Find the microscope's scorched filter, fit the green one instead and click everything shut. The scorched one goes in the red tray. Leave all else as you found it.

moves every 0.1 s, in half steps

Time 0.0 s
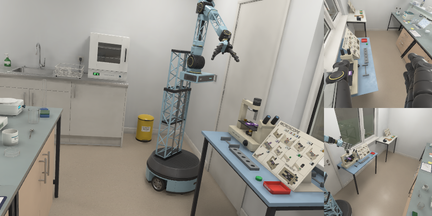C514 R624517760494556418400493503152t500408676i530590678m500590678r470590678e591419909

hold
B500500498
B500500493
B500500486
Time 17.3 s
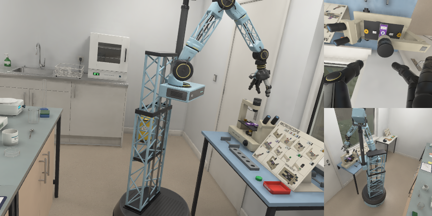C514 R695570728531595508474500597079t500447676i530624658m500549678r470624658e590430698

hold
R498500499500500500500
hold
hold
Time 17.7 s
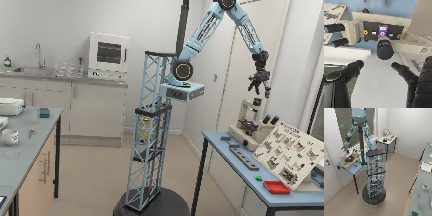C514 R695572728530595508474500597079t500447676i530624658m500549678r470624658e591430698

R487502510t500503500m500496500
R472508521t500505500m500495500
R469526525t500505500m500495500
R478542516t500505500m500495500
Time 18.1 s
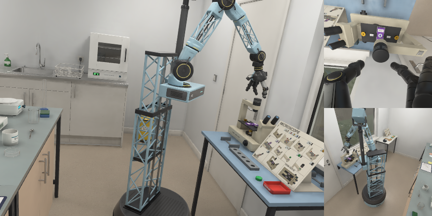C514 R691574732530595508474500597071t500451676i530624658m500545678r470624658e590430700

R491552506t500505500m500495500
R496550502t500505500m500495500
R497540500t500505500m500495500
R500528500t500505500m500495500
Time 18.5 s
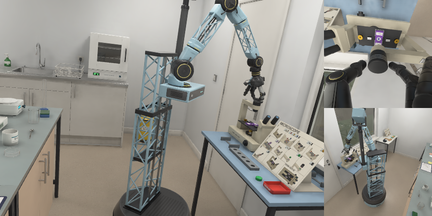C514 R690584733530595508474500597060t500456676i530624658m500540678r470624658e595432702

Rt500505500m500495500
R500504500t500505500m500495500
R498500499t500505500m500501500
Rt500501500m500501500
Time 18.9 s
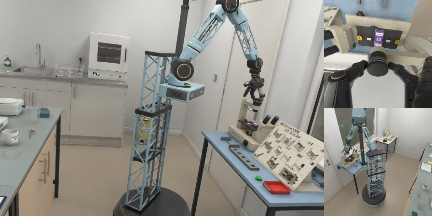C514 R690585733530595508474500597053t500461676i530624658m500537678r470624658e597433702

Rt500511497i500499501m500481495r500499501
Rt500523493i500496504m500462487r500496504
Rt500532488i500492507m500450478r500492507
Ri500491507m500452479r500491507
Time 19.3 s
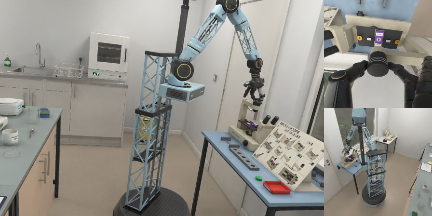C514 R690586733530595508474500597048t500463675i530620661m500535678r470620661e597433702

Rt500532488i500492506m500452478r500492506
Rt500532489i500492506r500492506
Ri500492505m500451478r500492505
hold
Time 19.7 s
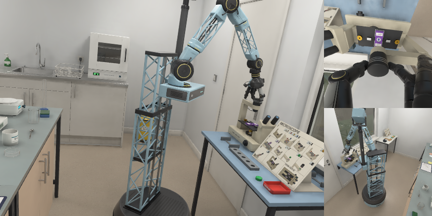C514 R690586733530595508474500597048t500463675i530609669m500535678r470609669e597433702

hold
R500494500498500499500i500495503r500495503
R499490502496500499500i500494503r500494503
R499488502494500498500
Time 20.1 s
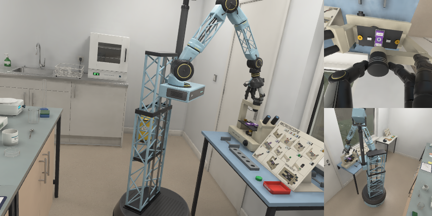C514 R690585733530595507474501597048t500463675i530601674m500535678r470601674e596433703

R499486502494500498500i500496502r500496502
R499482502i500496502r500496502
R499480502
R501478496503502500500
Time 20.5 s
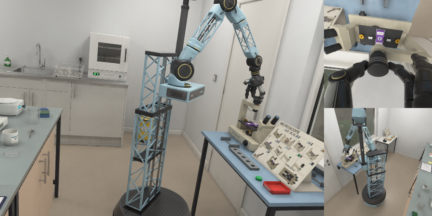C514 R690581733531595505474504596048t500464675i530597676m500535678r470597676e593432705

R500476493506502502500i500498501r500498501
R502484494506500502500
R501492498
hold
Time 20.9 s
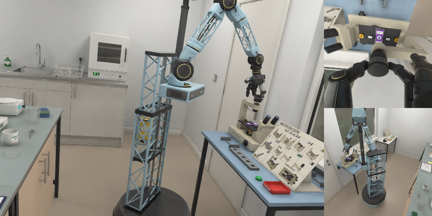C514 R690579732530595508474500597048t500464675i530596676m500535678r470596676e592431701

hold
hold
R488486496
R474474498
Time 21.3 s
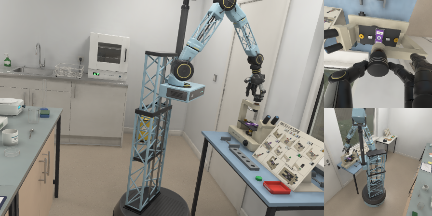C514 R689577732530595508474500597048t500464675i530596676m500535678r470596676e591430701

R444470498500498500500
R418482499500496500500
R409516505502494501500
R415550514502494501500
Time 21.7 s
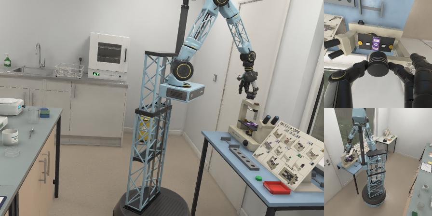C514 R674577733530595509471500596048t500464675i530596676m500535678r470596676e580426700

R432580522499494502500
R447594525499494502500
R454598528499492502500
R459600525502492501500
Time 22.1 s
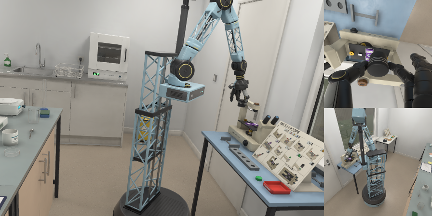C514 R663595738529595510467501594048t500464675i530596676m500535678r470596676e587429707

R464602525500494500500
R468604526500494500500
R467606531500494500500
R467606528500494500500e566568596
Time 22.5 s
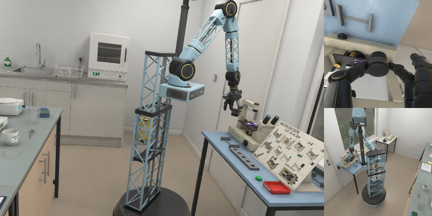C514 R657617744529595511463500593048t500464675i530596676m500535678r470596676e600439724

R471602526500496500500e559572591
R471602523500496500500e558580590
R472604524500494500500e557588587
R477604521500494500500e558592580
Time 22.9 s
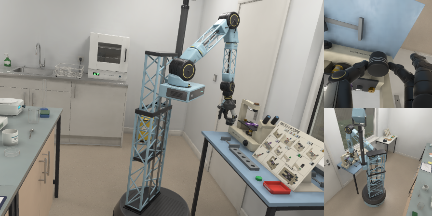C514 R652637749528595512460500592048t500464675i530596676m500535678r470596676e613455741

R483604513500494500500e556596569
R490596507e553594556
R495578504e543578539
R499556502e531558525
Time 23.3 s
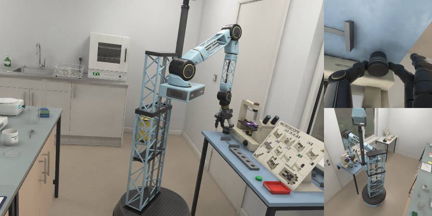C514 R650656751528595512458500591048t500464675i530596676m500535678r470596676e623473753

R498538499e521540515
R498524499e513526510
R500514500e508516506
Re503508502
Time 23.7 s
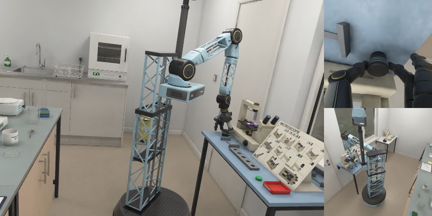C514 R650660751528595512458500591048t500464675i530596676m500535678r470596676e627479756

R500500500
R498500499
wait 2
R500498500t500524493m500462486
Rt500508498m500486497
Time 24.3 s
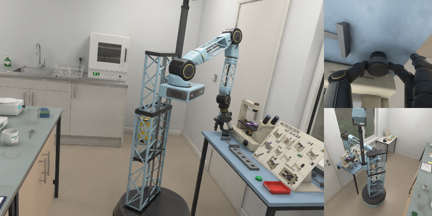C514 R650660751528595512458500591048t500463675i530596676m500535678r470596676e627480756

Rt500499500m500500501
Rm500501500
hold
R500498500t500499500m500500499
R500494500t500497500m500501500
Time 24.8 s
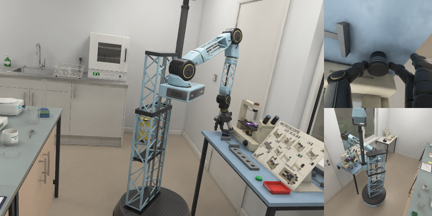C514 R650660751528595512458500591054t500461675i530596676m500538678r470596676e627479756

R500488500t500493500i500510495m500506500r500510495
R500472497t500492500i500517490m500507500r500517490
R500454497t500495501i500521487m500505500r500521487
R502430497i500517487r500517487
